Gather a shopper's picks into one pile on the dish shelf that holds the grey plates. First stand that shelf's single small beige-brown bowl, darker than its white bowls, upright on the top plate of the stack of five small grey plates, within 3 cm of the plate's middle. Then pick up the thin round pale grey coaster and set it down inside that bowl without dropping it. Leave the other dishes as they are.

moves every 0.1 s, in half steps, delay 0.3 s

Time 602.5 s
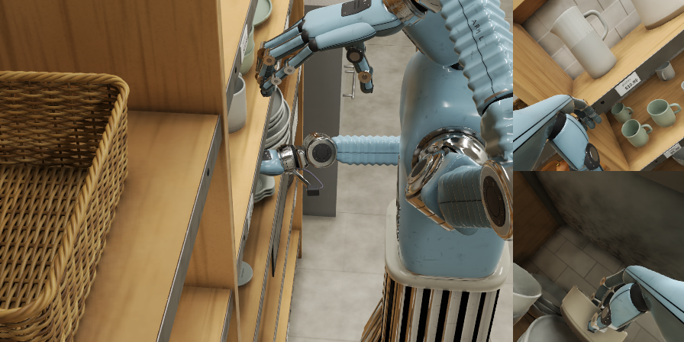C539 R471790596448585490417447484001t517578626i526597629m506593628r489597623l473598606e602769613 L516655500500600500599500489108t516477626i525345627m507345627r489344622l472344603e572649433

R505500502
hold
hold
R499510498501502506500
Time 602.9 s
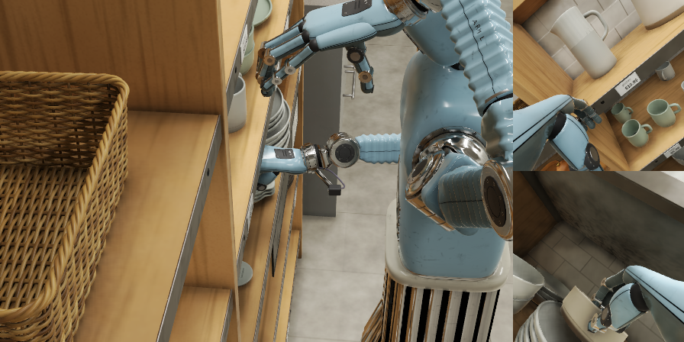C539 R478791599448585492416448487001t517577626i524597628m507592628r489596623l473598606e607767613 L516655500500600500599500489108t516477626i525345627m507345627r489344622l472344603e572649433

R497524495500502509500
R497530495499500507500
R499526498500500504500
R500518500
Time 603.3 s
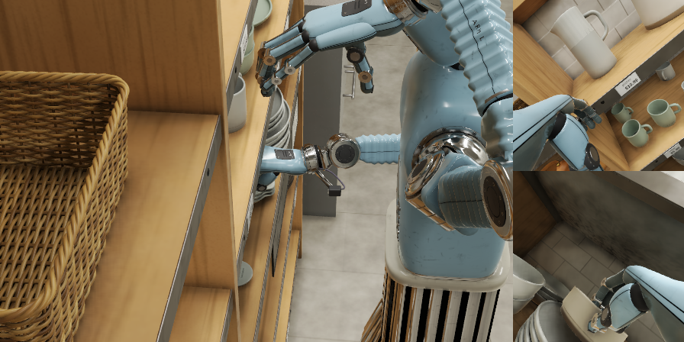C539 R478792599447585492416447487001t517577626i524597628m507592628r489596623l473598606e607767614 L516655500500600500599500489108t516477626i525345627m507345627r489344622l472344603e572649433

R500514500t500510496i499491496m499494497r500497499
Rt500503499i500497499m500498499r500499500
Rt500500501i500501500m500501500r500502500l500501500
Rt500497499i500504500m500504500r500504500l500504500
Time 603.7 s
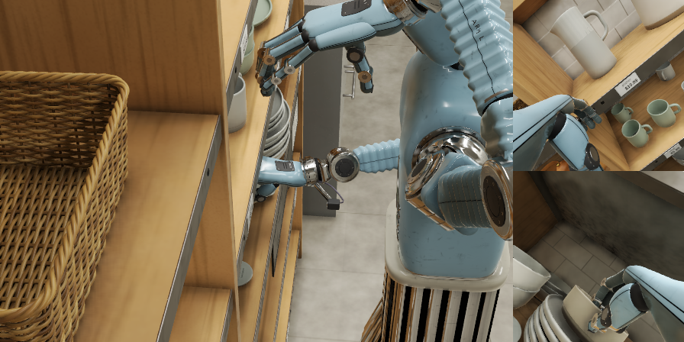C539 R478798598444583492418444488001t517577626i524597628m507592628r489596623l473598606e606766618 L516655500500600500599500489108t516477626i525345627m507345627r489344622l472344603e572649433

Rt500495499i500506500m500505500r500505500l500506500
Rt500494499i500513499m500513499r500512500l500512500
Rt500492499i500509499m499513499r500511500l500511500
Rt500497500m499510499
